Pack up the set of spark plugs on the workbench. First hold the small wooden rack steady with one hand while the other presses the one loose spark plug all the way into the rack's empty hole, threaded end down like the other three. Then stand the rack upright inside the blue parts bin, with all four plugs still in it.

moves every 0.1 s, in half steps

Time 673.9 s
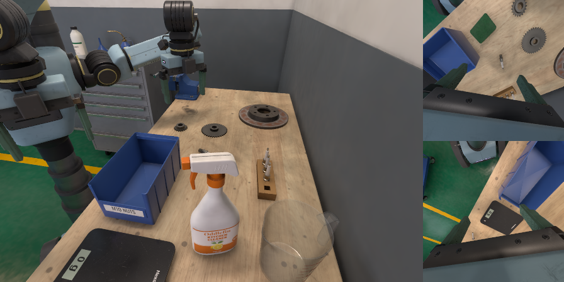C534 R423561333501600501582499557110e352519315 L479564403500600500582500557110e472534474

R500500500500500500460 L500500500500500500460
R501500502503506501460 L501508502500498500460
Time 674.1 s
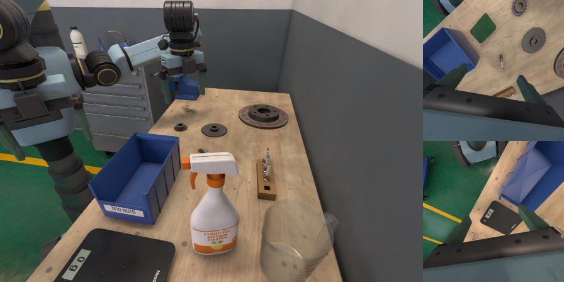C534 R423561333501600501582499557096e352519315 L479564404500600500582500557102e472534474

R506502506506514503460 L502518503500494500460
R511502510511524507460 L508534507500490500460
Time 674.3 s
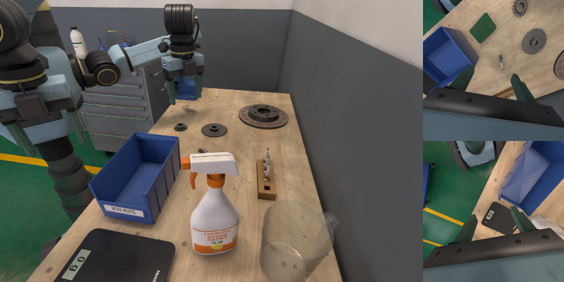C534 R424561334499600504586499551068e353519316 L479566404501600500581499559073e472536475

R516502516517536509470 L514552513500484500464e504550514
R522504517519542510500 L518564515500480500500e502562520
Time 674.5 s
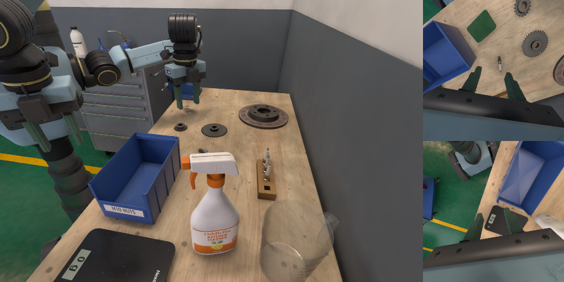C534 R426561336497599511592499538045e355520317 L481573405500600500577500564045e473540476

R525504520523544507500 L522570517500476500500
R526504522525544506500 L522572515500474500500
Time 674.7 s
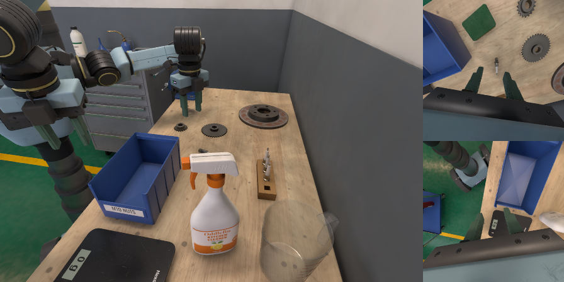C534 R429562338496598520597499523045e358522319 L483581407500600500571500571044e472547478

R528502521525546504500 L520574511500476500500
R532502523527544503500 L518576508500476500500
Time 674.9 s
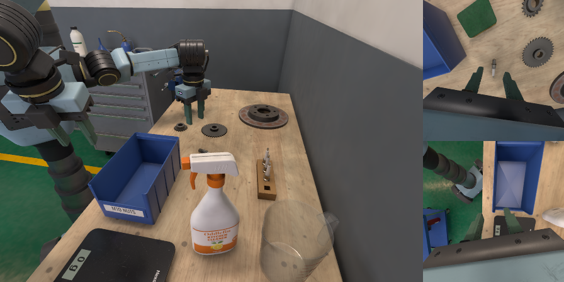C534 R432562340499595530600500506045e359525320 L486589408500600500564500577044e472551480

R536500523528544500500 L516572504500476500500
R541502522527544496500 L513564502500480500500
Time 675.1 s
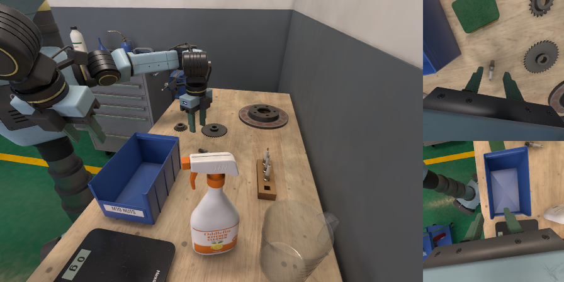C534 R436562343504592540599500489045e361527320 L487597409500600501557500582044e471553481

R543500521528544493500 L508554498500484500500
R547498521528544493500 L504540495499488498500
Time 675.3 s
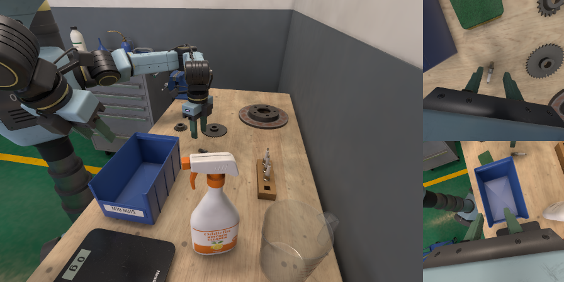C534 R441562345514587548596500473045e360529318 L488602408500600500552500585044e471554481

R552498521527542491500 L501528495500492500500
R556498521525542488500 L502516496
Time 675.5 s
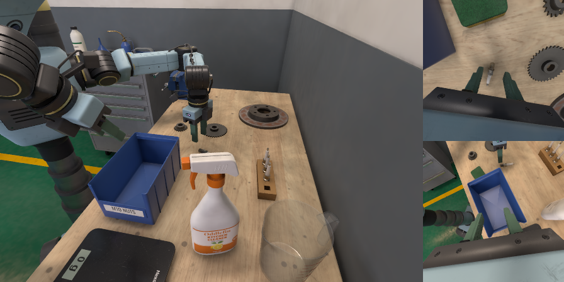C534 R446562348524581553591500458045e360532317 L488605408500600500550500587044e471554481

R560496520526544485500
R565496520525544483500
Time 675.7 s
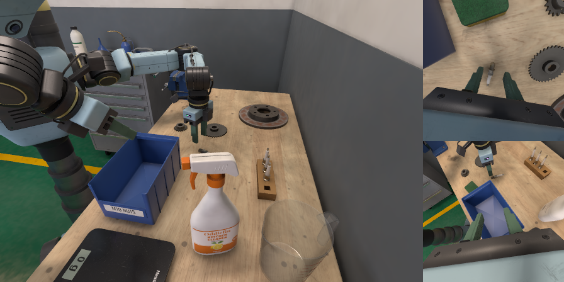C534 R453562350537574555583500444045e359534315 L489605408500600501550500587044e471554481

R571494519522544482500e495506496
R573492518519542482500e504504502
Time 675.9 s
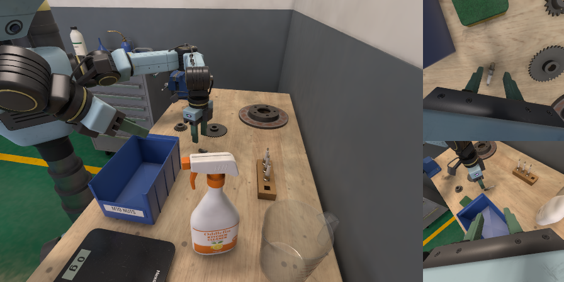C534 R461561352551567554572500431045e359535315 L489605408500600500550500587044e471554481

R569492515515538482500e508504507
R555494512513528486500e508502509
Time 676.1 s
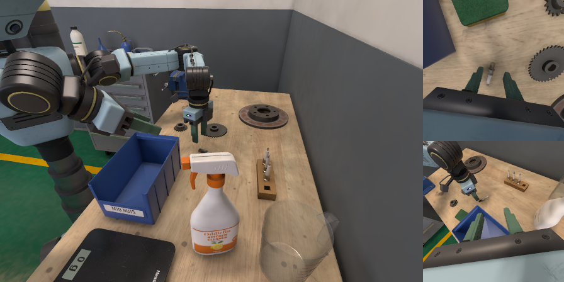C534 R468560353562561550563500422045e360535316 L489605408500600500550500586044e471554481

R539496507507520489500e509500508
R523498503503512494500
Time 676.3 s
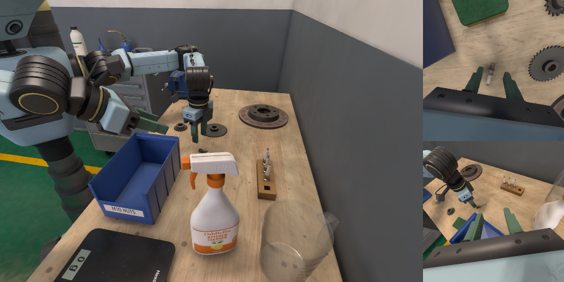C534 R471560354566558548559500419045e361535317 L489605408500600500550500586044e471554481

hold
hold
hold
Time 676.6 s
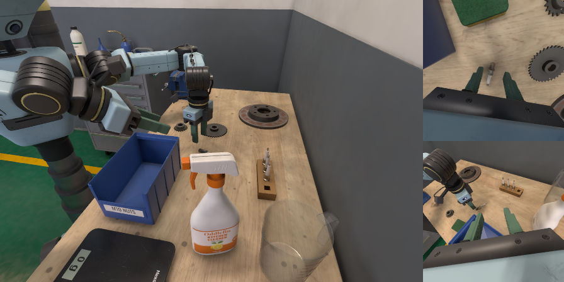C534 R472559354567557547557500418045e362535317 L489605408500600500550500586044e471554481

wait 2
L499502498
hold
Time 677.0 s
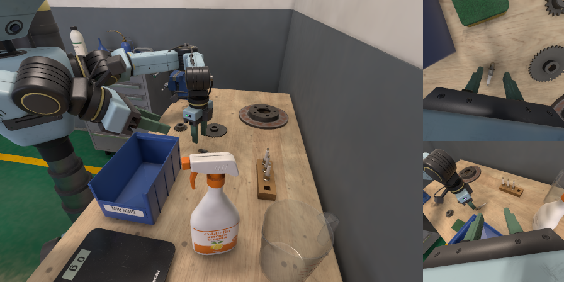C534 R472559354567557547557500418045e362535317 L488605407500600500550500586044e471554481

hold
L500502500499500498491
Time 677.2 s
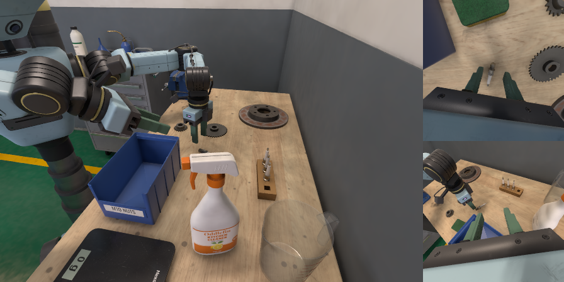C534 R472559354567557547557500418045e362535317 L488605407500600500550500586043e471554481

L500512500
L501526497
